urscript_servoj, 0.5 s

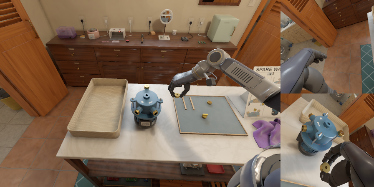R joints 64 84 -86 77 114 -71 -57, 509 -284 186, 1 0 -100, 43 90 0, 20, tips 15 28 124, 24 63 125, 6 62 125, -10 42 56, -22 41 51. L joints 96 85 -59 113 76 -90 32, 378 441 307, 0 0 -100, -94 -35 0, 96, tips 15 12 123, 21 -106 124, 4 -106 125, -13 -107 122, -28 -104 102. Torso joints 636. Base. Head -12 45. Camera 100 -4 645, 70 -15 -70, -21 -98 1
servoj([1.1184, 1.4676, -1.4933, 1.3418, 1.9894, -1.2359, -0.9895]) # right
rq_move(202) # right
set_thumb([0.015, 0.028, 0.124]) # right
set_index([0.024, 0.063, 0.125]) # right
set_middle([0.006, 0.062, 0.125]) # right
set_ring([-0.010, 0.042, 0.056]) # right
set_little([-0.022, 0.041, 0.051]) # right
servoj([1.6677, 1.4896, -1.0275, 1.9726, 1.3231, -1.5739, 0.5635]) # left
rq_move(0) # left
set_thumb([0.015, 0.012, 0.123]) # left
set_index([0.021, -0.106, 0.124]) # left
set_middle([0.004, -0.106, 0.125]) # left
set_ring([-0.013, -0.107, 0.122]) # left
set_little([-0.028, -0.104, 0.102]) # left
set_torso([0.636])
set_base([0.000, 0.000, 0.0000])
set_head([-0.2075, 0.7867])

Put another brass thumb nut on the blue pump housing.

servoj([0.7771, 1.5718, -1.3923, 1.0855, 2.1552, -1.7190, -1.5003]) # right
rq_move(241) # right
set_thumb([0.016, 0.040, 0.121]) # right
set_index([0.023, 0.058, 0.123]) # right
set_middle([0.006, 0.057, 0.123]) # right
set_little([-0.021, 0.041, 0.051]) # right
servoj([1.6700, 1.4879, -1.0276, 1.9747, 1.3229, -1.5735, 0.5631]) # left
